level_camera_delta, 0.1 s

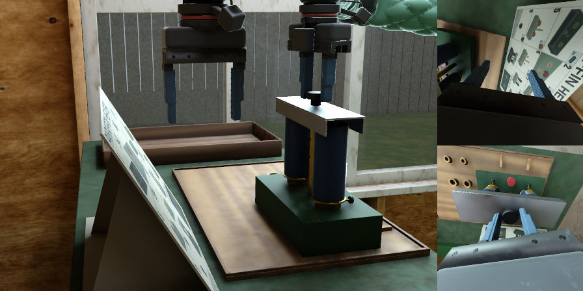R 172 131 895, 0 100 0, 53 0 -85, 40. L -22 133 720, -1 100 0, -97 -1 -23, 83. Camera 388, 0 24 97, 100 1 0

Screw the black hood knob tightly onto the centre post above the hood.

R499500500500482500500 L500500500
